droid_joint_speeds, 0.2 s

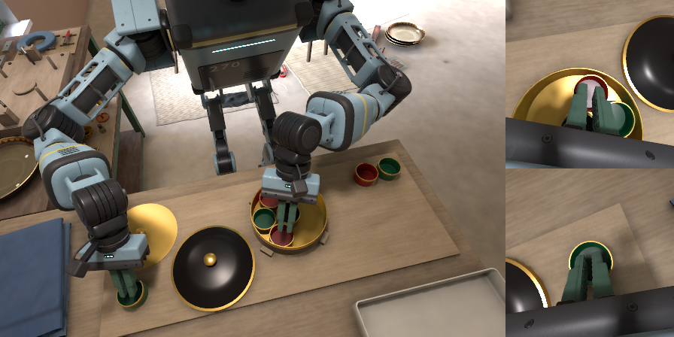R joints 102 53 -61 91 -126 78 46, 674 -379 55, 52 -11 -85, -21 -98 0, 8. L joints 112 12 -70 87 -127 82 42, 639 -27 88, 49 -23 -84, -45 -89 -1, 9. Torso joints 271. Camera 874 -129 671, -56 10 -82, 25 97 -5

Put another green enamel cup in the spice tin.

[-0.07, -0.02, -0.02, -0.06, -0.06, -0.09, 0.02, 0.92, -0.01, 0.43, 0.12, 0.61, 0.08, 0.32, 0.30, 0.92, 0.000]
